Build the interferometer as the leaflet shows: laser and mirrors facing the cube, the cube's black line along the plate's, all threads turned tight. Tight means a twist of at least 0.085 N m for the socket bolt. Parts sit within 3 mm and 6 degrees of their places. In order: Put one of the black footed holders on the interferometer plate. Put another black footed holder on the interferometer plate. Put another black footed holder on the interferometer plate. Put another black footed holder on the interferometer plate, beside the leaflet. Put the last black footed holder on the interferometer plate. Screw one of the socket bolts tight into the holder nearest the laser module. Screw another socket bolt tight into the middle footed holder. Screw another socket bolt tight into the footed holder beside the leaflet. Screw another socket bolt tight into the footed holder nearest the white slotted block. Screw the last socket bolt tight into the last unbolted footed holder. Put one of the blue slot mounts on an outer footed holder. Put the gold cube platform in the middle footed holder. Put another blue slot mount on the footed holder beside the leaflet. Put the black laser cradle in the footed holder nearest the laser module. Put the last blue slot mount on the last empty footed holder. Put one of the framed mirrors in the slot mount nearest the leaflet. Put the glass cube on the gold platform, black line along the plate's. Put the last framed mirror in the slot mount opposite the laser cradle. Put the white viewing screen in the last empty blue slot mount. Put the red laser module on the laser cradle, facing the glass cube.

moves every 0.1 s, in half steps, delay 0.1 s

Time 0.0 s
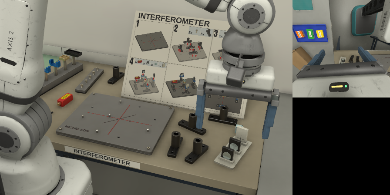C530 R542604399500600500403500525110e455517416

hold
R500504508500506500500
R499512520500516500460
R498522542500532500460
R497528568500550500460
R497536588500566500460
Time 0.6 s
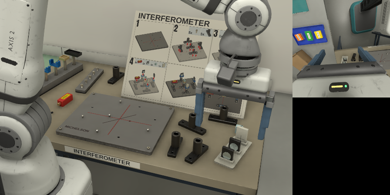C530 R541607405500600500408500539104e456517417

R498542598500574500460
R496550599500576500460
R498556600501576499460
R495560600501576499466
R495564600501576499500
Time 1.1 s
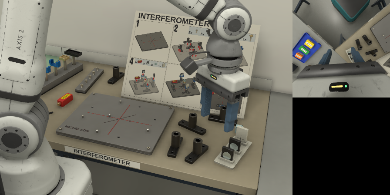C530 R540619429500600499450500586059e458518421

R498566600503576500500
R498566600503576500500
R498564600501578499500
R495564600500578500500
R495562597503576500500
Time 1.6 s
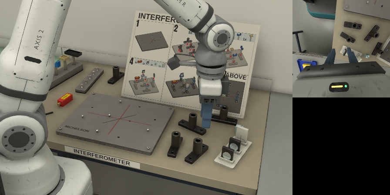C530 R539636454500600499514501599038e467521430

R498558592503572500500
R499548575501558499500
R498540554501540499500
R499528528501524499500
hold
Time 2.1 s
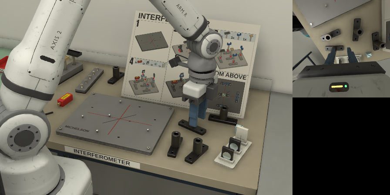C530 R538648473500600500559500581038e477527441

R501502501
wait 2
B499500500
B491500500
B480500500
B473500500
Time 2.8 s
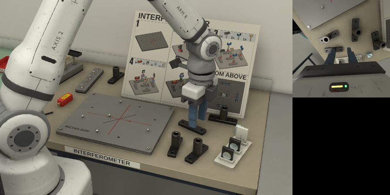C530 R538650473500600500561500579038e477528441

B476500500
B486500500
hold
hold
hold
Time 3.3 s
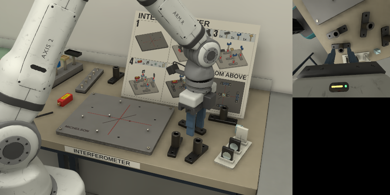C530 R535649464500600500561500579038e475528432

hold
R506500492
R512502486
R512508483
R509516489
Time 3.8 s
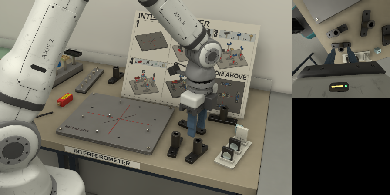C530 R536649462500600500561500579038e476528432

R504526496
R501534499
R500538500
R499538499
R499530499
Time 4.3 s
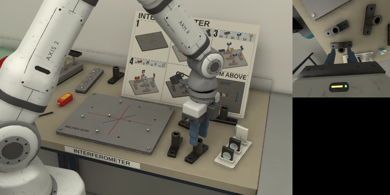C530 R538656461500600500561500579038e480530433

R500518500
R500508500
hold
R500500500
R500498500500500500477
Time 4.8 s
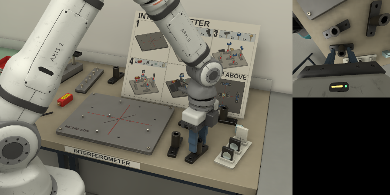C530 R538661461500600500561500579038e483532434

hold
hold
R500500500
hold
hold
hold
R500500500500500500490
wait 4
R500484500
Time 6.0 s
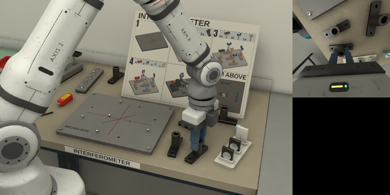C530 R538661461500600500561500579022e483532434

R500464500
R496440501500496500500
R489430502500490500500
R466430510500470500500
R437438520500446500500
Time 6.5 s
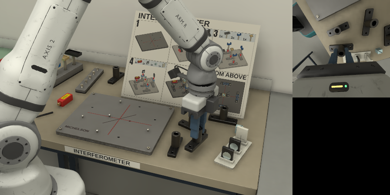C530 R536649461500600500557500582022e476528432

R405458530500418500500
R384476537499398501500
R373498539499388501500
R370512539499386501500
R367526539500386503500
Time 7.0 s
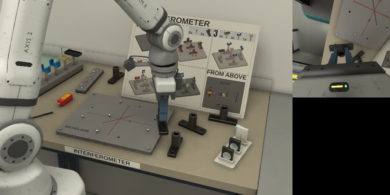C530 R510642469501600500482500598022e458520428

R370532539500388503500
R377536538501392501500
R388536535501402501500
R417534525501426501500
R447528516500454500500
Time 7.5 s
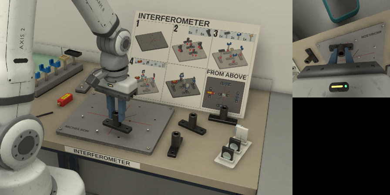C530 R480650477500600500411500545022e447518430

R474516507500478500500
R490506504
hold
hold
hold
hold
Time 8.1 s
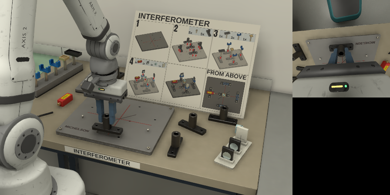C530 R475653479500600500405500532022e446519433

R500502500
R501504501
R500506503
R501508501
R500510500
R499512499
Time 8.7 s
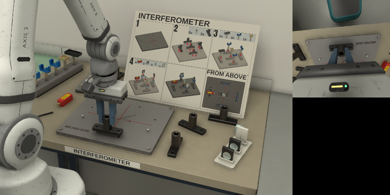C530 R475654479500600500405500532022e447519435

R499514499
R499514499
R500510500
hold
hold
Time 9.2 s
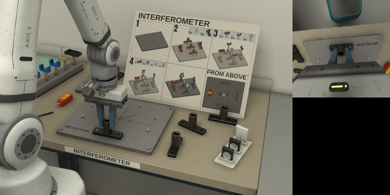C530 R475658479500600500405500532022e449520437

R500502497500500500511
hold
hold
hold
R501496501
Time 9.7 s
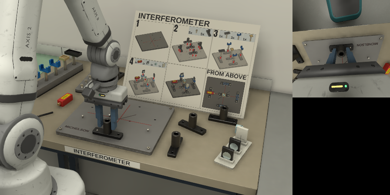C530 R475658479500600500405500532033e449520437

R500484500
R500468500
R500460500
R503462500
R513470499500510500500
